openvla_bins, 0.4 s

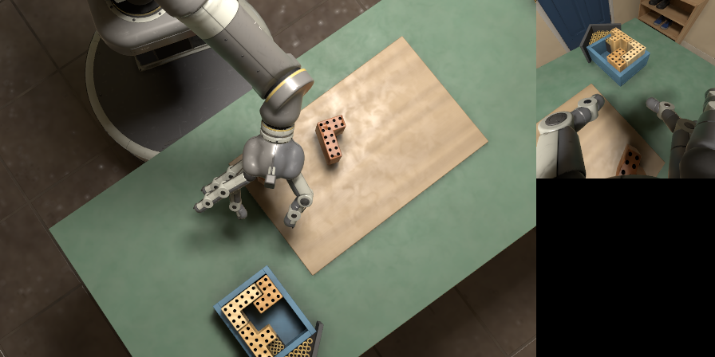R -4 67 1228, -11 82 56, -99 -16 5, 72, tips 0 -49 176, 30 125 157, 0 46 178, -30 123 159. Base. Camera 1355, -1 -14 -99

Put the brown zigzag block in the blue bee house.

131 63 140 131 137 184 121 128 128 128 128 128 128 128 128 128 128 128 128 128 128 128
